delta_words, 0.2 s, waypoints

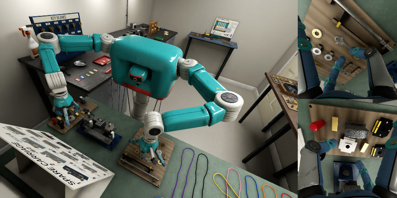R -370 593 520, 0 100 0, 90 0 43, 54, tips 0 -34 123, 96 0 109, 0 33 123, -96 0 109. L 68 593 316, 0 100 0, -54 0 -84, 16, tips 0 15 123, 94 0 111, 0 -14 123, -94 0 111. Base. Camera 661, 9 64 76, 99 -14 0

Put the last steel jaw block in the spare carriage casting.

R right 5 down 25 tipaway 0t500500500i500500500m500500500r500500500 L right 0 tipaway 0 open 1t500500500i502500498m500501500r498500498 B500500499
